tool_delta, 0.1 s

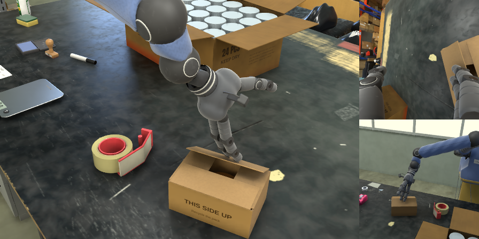R 165 504 736, 62 71 33, -51 69 -52, 152, tips 0 -92 177, 15 90 178, -15 91 178. Camera 705, 0 57 83, 100 0 0

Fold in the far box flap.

R504521502499499500500t500500500i500500500m500501500
